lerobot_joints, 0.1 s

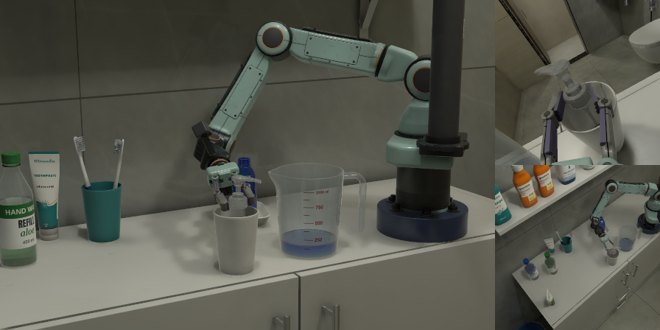R joints -2 72 17 89 -69 34 -67, 270 300 118, -54 81 -23, 84 51 -16, 32. Camera -149 1534 477, 30 -93 -23, -95 -31 -1
{"j1.pos": -1.6, "j2.pos": 72.0, "j3.pos": 17.3, "j4.pos": 89.0, "j5.pos": -69.2, "j6.pos": 34.5, "j7.pos": -66.8, "grip.pos": 34}

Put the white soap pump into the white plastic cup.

{"j1.pos": -1.5, "j2.pos": 72.0, "j3.pos": 17.4, "j4.pos": 89.0, "j5.pos": -69.2, "j6.pos": 34.5, "j7.pos": -66.7, "grip.pos": 29}
